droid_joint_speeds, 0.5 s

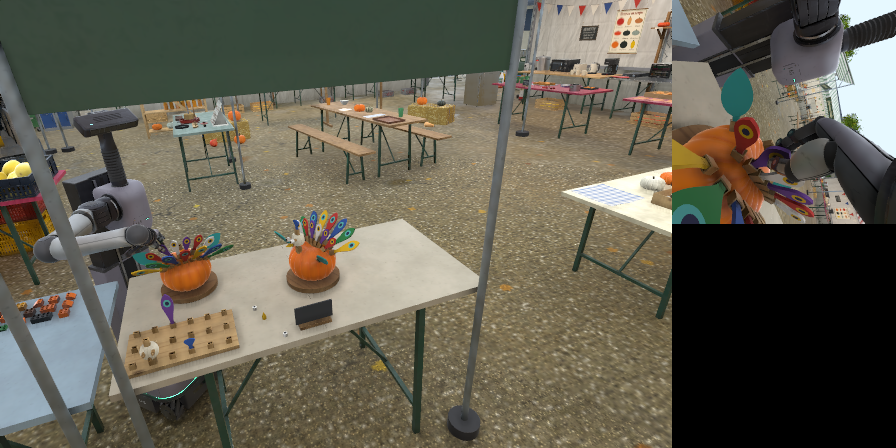R joints 88 71 97 106 -33 -87 -109, 377 -139 230, 7 46 -88, -74 62 26, 2, tips 13 31 104, 19 46 106, 6 46 105, -9 36 47. Torso joints 766. Base. Camera 1556 -1066 936, -38 82 -43, 91 40 -5

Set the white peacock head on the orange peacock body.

[0.03, 0.02, 0.01, -0.01, 0.02, -0.03, 0.02, 0.64, 0.000, -0.025, 0.001, 0.000, 0.030, 0.000, -0.001, 0.025, 0.000, 0.000, -0.002, 0.008, 0.000, 0.000, 0.000, 0.000]
